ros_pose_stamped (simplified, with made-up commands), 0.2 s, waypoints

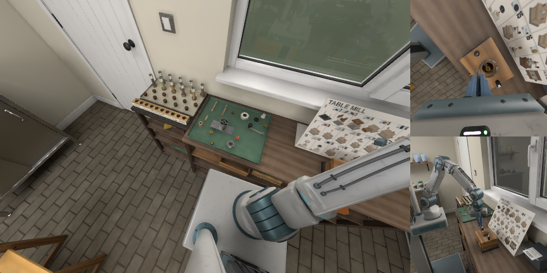R 378 -412 165, 0 1 -100, 84 -55 0, 7. Base. Camera -14 173 754, 47 18 -87, 35 -94 0
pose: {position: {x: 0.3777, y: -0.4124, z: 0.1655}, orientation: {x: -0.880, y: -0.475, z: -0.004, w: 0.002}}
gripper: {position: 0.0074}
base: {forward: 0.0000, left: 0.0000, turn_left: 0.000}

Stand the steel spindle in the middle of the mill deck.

pose: {position: {x: 0.4000, y: -0.4233, z: 0.1653}, orientation: {x: -0.880, y: -0.475, z: -0.003, w: 0.000}}
gripper: {position: 0.0001}
